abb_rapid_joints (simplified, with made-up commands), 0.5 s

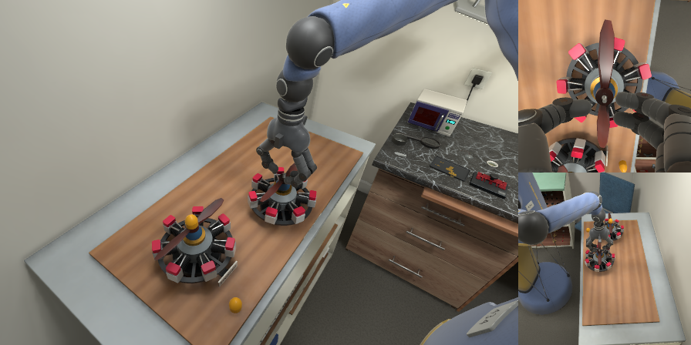R joints 124 38 -120 125 -69 18 -19, 626 -182 146, 0 0 -100, -98 -20 0, 32, tips 0 -30 159, 15 24 160, -15 24 160. Torso joints 637. Base. Camera 249 267 672, 54 -51 -66, -66 -75 4
MoveAbsJ [124.4,38.3,-120.1,124.6,-68.9,17.5,-19.0], v10, fine, tool0;
g_MoveTo 31.5;
Set_thumb [0.0,-29.9,158.8];
Set_index [15.2,24.1,160.1];
Set_middle [-15.2,24.1,160.3];
Set_torso [637.0];
Set_base [0.0,0.0,0.0];

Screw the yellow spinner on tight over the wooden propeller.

MoveAbsJ [123.3,29.0,-116.5,126.2,-66.1,17.8,-25.7], v200, fine, tool0;
g_MoveTo 42.9;
Set_thumb [0.0,-33.7,158.9];
Set_index [15.2,31.4,160.0];
Set_middle [-15.2,31.5,160.2];
Set_torso [635.9];
